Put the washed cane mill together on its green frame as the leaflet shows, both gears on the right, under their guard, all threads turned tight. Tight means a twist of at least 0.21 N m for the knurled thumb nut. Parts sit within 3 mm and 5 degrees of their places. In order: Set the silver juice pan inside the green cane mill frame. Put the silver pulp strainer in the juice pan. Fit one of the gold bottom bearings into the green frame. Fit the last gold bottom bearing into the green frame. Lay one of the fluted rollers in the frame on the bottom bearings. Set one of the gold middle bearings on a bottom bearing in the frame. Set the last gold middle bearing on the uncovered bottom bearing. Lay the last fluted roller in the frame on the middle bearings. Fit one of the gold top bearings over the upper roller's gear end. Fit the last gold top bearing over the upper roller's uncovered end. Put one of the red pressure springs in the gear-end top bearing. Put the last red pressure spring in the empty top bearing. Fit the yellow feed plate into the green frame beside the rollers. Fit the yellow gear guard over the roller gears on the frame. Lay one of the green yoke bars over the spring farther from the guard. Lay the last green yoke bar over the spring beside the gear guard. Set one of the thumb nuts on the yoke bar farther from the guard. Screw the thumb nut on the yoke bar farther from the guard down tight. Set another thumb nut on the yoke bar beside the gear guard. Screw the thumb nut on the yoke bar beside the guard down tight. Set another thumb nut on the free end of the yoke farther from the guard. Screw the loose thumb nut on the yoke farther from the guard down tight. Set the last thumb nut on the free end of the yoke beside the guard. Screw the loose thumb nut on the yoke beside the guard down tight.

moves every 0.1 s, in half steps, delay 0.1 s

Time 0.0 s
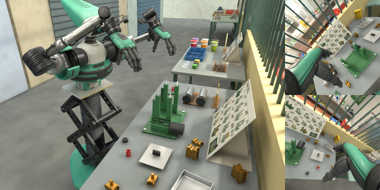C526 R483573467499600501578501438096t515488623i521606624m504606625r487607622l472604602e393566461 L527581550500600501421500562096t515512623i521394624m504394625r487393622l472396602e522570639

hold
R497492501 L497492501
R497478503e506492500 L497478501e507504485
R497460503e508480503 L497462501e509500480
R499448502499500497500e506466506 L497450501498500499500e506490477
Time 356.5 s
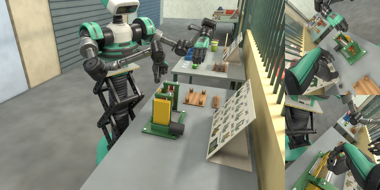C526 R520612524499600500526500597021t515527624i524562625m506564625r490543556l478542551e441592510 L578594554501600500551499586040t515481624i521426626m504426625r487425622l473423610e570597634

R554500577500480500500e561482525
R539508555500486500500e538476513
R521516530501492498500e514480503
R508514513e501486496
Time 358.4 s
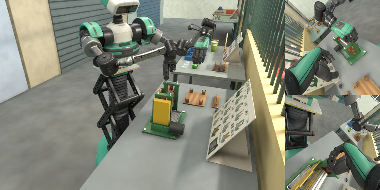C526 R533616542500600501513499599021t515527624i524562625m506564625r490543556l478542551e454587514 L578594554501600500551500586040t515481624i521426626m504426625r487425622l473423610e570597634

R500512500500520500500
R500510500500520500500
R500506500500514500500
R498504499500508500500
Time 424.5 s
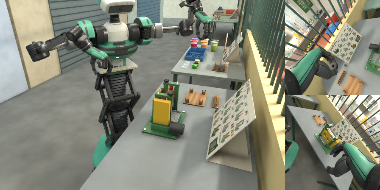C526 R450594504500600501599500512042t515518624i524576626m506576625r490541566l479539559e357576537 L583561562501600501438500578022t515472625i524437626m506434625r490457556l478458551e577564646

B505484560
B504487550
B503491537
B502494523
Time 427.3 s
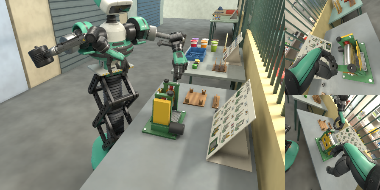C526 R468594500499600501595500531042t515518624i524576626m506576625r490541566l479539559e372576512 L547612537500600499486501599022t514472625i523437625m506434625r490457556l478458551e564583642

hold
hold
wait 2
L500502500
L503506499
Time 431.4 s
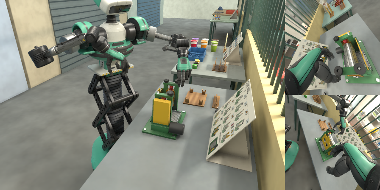C526 R467594501499600501595500531042t515518624i524576626m506576625r490541566l479539559e372576512 L552619530500600501503499600066t515496624i524416626m506416625r490459566l479461560e563586635

L474498470t502491500e496496473
L458498486t505490500e499496485
L450498504t509492500
L456498523t512498501
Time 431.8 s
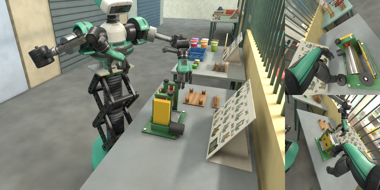C526 R468595500499600501595500531042t515518624i524576626m506576625r490541566l479539559e372577512 L550619524500600501504499600057t506488623i524416626m506416625r490459566l479461560e562585629

L477502537t511506501
L506502538t506508501
L528500528t499506500
L540502513t496505500
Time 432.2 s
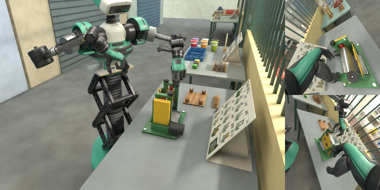C526 R467594500500600501595500531042t515518624i524576626m506576625r490541566l479539559e372577512 L545618529501600500503500600056t520486624i524416626m506416625r490459566l479461560e563585634

L540500492t493503500
L532500475t491500500
L515500463t491495500
L496500463t495492500
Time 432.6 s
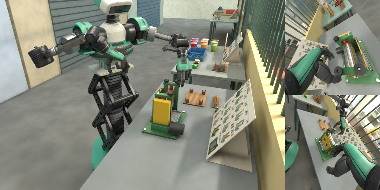C526 R467594501500600501595500531042t515518624i524576626m506576625r490541566l479539559e372577512 L552619529500600501503499600067t517498624i524416626m506416625r490459566l479461560e563585635

L474498470t499491501
L460498487t503491501
L452498505t507493501
L457500521t510497501
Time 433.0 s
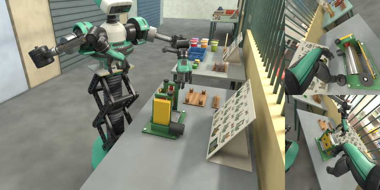C526 R468594500499600501595500531042t515518624i524576626m506576625r490541566l479539559e372576512 L549619524500600500504500600055t504485623i524416626m506416625r490459566l479461560e562586629

L475502536t511505501
L504502539t509510501e509494537
L530502531t505512501e508490534
L544502515t501512500
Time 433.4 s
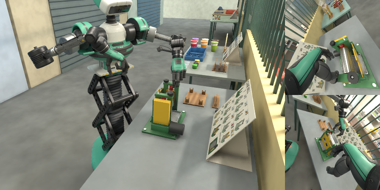C526 R467594500500600501595500531042t515518624i524576626m506576625r490541566l479539559e372577512 L544618529500600500504500600051t518482624i524416626m506416625r490459566l479461560e563586634

L544502496t496510500
L533502477t494506500
L516500463t493500500
L496498463t492494500
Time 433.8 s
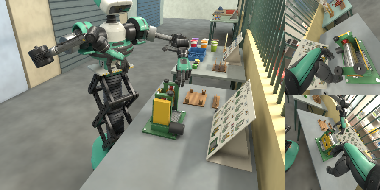C526 R468594501499600501595500531042t515518624i524576626m506576625r490541566l479539559e372576512 L553619529500600501503499600071t521501624i524416626m506416625r490459566l479461560e563585633

L475498468t494489500
L460498482t500488500
L449498500t506488501
L454498518t512491501
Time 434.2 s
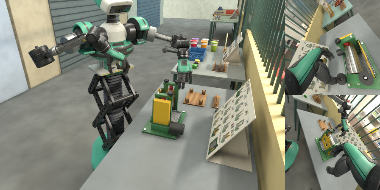C526 R468594500499600501595500531042t515518624i524576626m506576625r490541566l479539559e372576512 L550619524500600501503499600065t503495623i524416626m506416625r490459566l479461560e562585630

L468498534t515497502
L491500539t517507503
L520502536t513514502
L532504523t507518502
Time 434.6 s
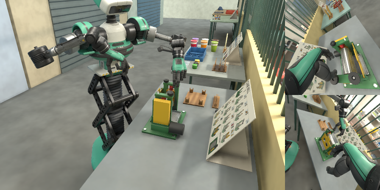C526 R467594500500600501595500531042t515518624i524576626m506576625r490541566l479539559e372576512 L545618529500600500504500600046t519476623i524416626m506416625r490459566l479461560e563585635

L526504511t501517501
L514502503t498513500
Lt497507500
Lt493499500
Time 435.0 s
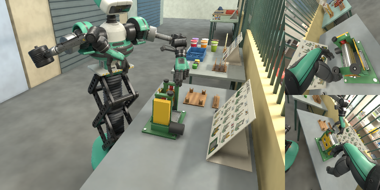C526 R468594501499600501595500531042t515518624i524576626m506576625r490541566l479539559e372576512 L549619532500600500503500600064t523494624i524416626m506416625r490459566l479461560e563585637

Lt492495500
Lt494494500
Lt497496500
Lt498496500
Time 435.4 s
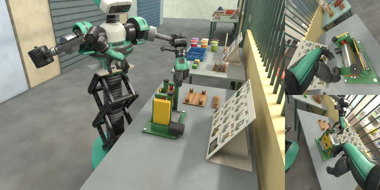C526 R467594500500600501595500531042t515518624i524576626m506576625r490541566l479539559e372576512 L549619532500600501503499600063t517494624i524416626m506416625r490459566l479461560e563585637

L508500494t497496500
L522500486t497495500
L525500475
L514500465t497492500
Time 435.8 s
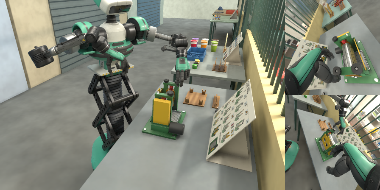C526 R467594501500600501595500531042t515518624i524576626m506576625r490541566l479539559e372576512 L551619530500600501503499600065t515495624i524416626m506416625r490459566l479461560e563585635

L496500463t499491500
L475500468t501491500
L461498485t504492500e498496487
L454498506t507495500
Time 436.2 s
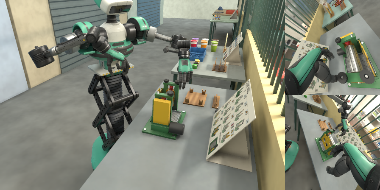C526 R468594500499600501595500531042t515518624i524576626m506576625r490541566l479539559e372576512 L551619524500600501504499600059t509490624i524416626m506416625r490459566l479461560e562586630

L460500525t508500501
L479502537t507505501
L507500536t503507501
L527500526t500508500
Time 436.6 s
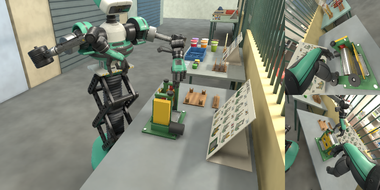C526 R467594500500600501595500531042t515518624i524576626m506576625r490541566l479539559e372576512 L544619528501600500503500600054t518484624i524416626m506416625r490459566l479461560e563585634

L530502516t498507500
L523500508t494506500
Lt492503500
Lt492500499
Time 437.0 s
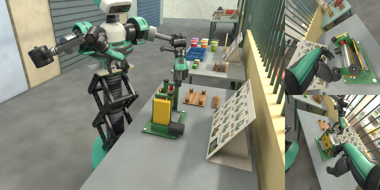C526 R467594500500600501595500531042t515518624i524576626m506576625r490541566l479539559e372576512 L548619532500600501503499600063t519493625i524416626m506416625r490459566l479461560e564585637

L503500499
Lt497498499
Lt499497500
hold
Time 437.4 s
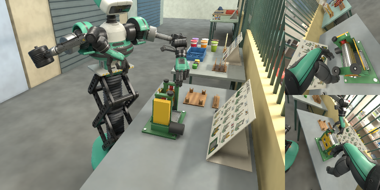C526 R468594500499600501595500531042t515518624i524576626m506576625r490541566l479539559e372576512 L549619531500600501503499600063t513494624i524416626m506416625r490459566l479461560e564585637

Lt500496501
L508498496t501496501
L521500488t501495501
L523500476
L515500467t500493500
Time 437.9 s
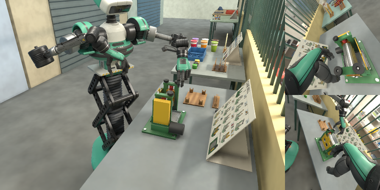C526 R467594501499600501595500531042t515518624i524576626m506576625r490541566l479539559e372576512 L552619529500600501503499600064t514495625i524416626m506416625r490459566l479461560e563585635

L499500466t501492500
L479500470t503492500
L464500482t504493500
L456498498t506495500
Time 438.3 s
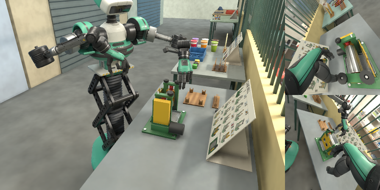C526 R468594500499600501595500531042t515518624i524576626m506576625r490541566l479539559e372576512 L550619523500600501504499600055t509486624i524416626m506416625r490459566l479461560e562586629

L458500513t508500500
L470502528t508505500
L490502535t504506500
L514500534t499505500e509492537
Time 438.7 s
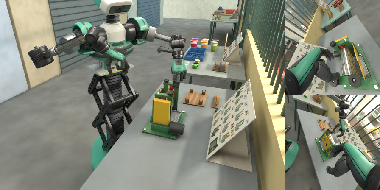C526 R467594500500600501595500531042t515518624i524576626m506576625r490541566l479539559e372576512 L544619528501600500503500600056t518487624i524416626m506416625r490459566l479461560e563586633

L530500523t497504500
L539498509
L539492503t493502500
L530478506t492499500
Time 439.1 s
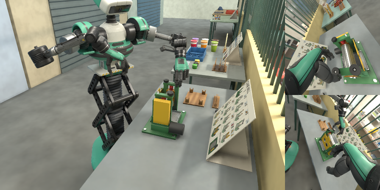C526 R467594500500600501595500531042t515518624i524576626m506576625r490541566l479539559e372576512 L549619531500600501503499600063t520494624i524416626m506416625r490459566l479461560e564585636

L516474508500482500500t495497500i500505500m500505500
L501488509500450500500t500499500
L493498508500426500500i500505500m500505500
L491500508500416500500i500505500m500505500
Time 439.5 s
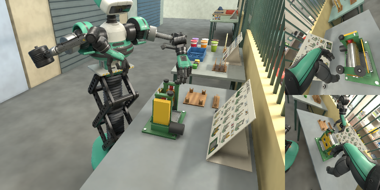C526 R468594500499600501595500531042t515518624i524576626m506576625r490541566l479539559e372576512 L552616533500600501479499598057t514492624i524420626m506420625r490459566l479461560e564583638

L491500508500414500500t501496500i500501500m500501500
L493502508501414498500t501490500i500503500m500502500r500500499l500499498e490500448
L494502506503416499500t500495500m500502500r500501500l500499500e487498439
L494500506503416499500t500495500
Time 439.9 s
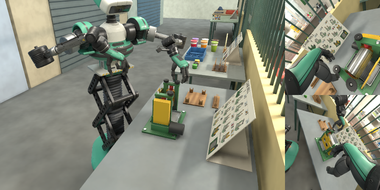C526 R468594500499600501595500531042t515518624i524576626m506576625r490541566l479539559e372576512 L551616535500600500426500567048t515486624i524423626m506423625r490460565l479461559e563584631

L491500508501414498500t500497500i500502500l500500501
L491502508501414498500t500492499i500505499m500503499r500499498l500500499e475488430
L494508506503434499500t500501500i500500499m500499500r500499500l500501500e485466449
L497514503503466499500t500500501i500498500m500499500e494472475
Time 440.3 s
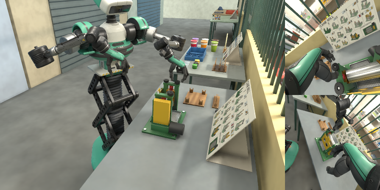C526 R467594500499600501595500531042t515518624i524576626m506576625r490541566l479539559e372576512 L549616536500600499401500512039t515480624i524427625m506426625r490460565l479460559e558584617

L499516502e500488494
L499508502t500499500e502490501
L501504503e504488501
L500500500e504486501
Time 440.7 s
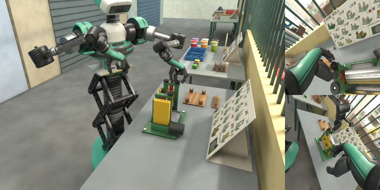C526 R468594500499600501595500531042t515518624i524576626m506576625r490541566l479539559e372576512 L549619537500600500400500503042t515481624i524424625m506424625r490459566l479461560e558579614

Le502490501
hold
hold
hold
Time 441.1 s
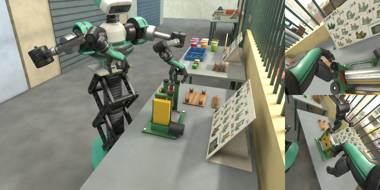C526 R468594500500600501595500531042t515518624i524576626m506576625r490541566l479539559e372576512 L549619537500600500400500503042t515481624i524424625m506424625r490459566l479461560e558578614

hold
L498498499t500496500i500505500m500504500
L499496497e501488498
Lt500496500i500505500m500504500e503480499
L500498500500502500500t500496500i500505500m500504500
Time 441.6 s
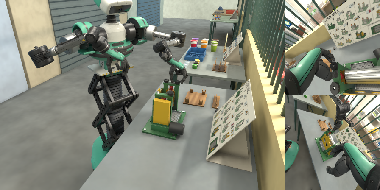C526 R468594500499600501595500531042t515518624i524576626m506576625r490541566l479539559e372576512 L549619536500600500400500503034t515478624i524429625m506428625r490459566l479461560e558576614

Li500505500m500504500e502486501
L500498500500502500500t500497500i500505500m500504500
L500498500500502500500t500496500i500505500m500504500e502484501
Li500505500m500504500e502484501
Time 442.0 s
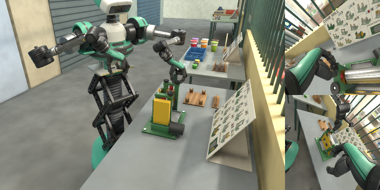C526 R468594500499600501595500531042t515518624i524576626m506576625r490541566l479539559e372576512 L549619536500600501400500505026t516474624i524435626m506433625r490459566l479461560e559573614

L500500500500502500500t499499500i500501500m500504500
L500498500500506500500t500495499i499503499m500502499
L499500502500524500500t501483495i499509497m500507497r500500498l500499498
L499500502500544500500t502473490i498514495m499511495r500500497l501500497
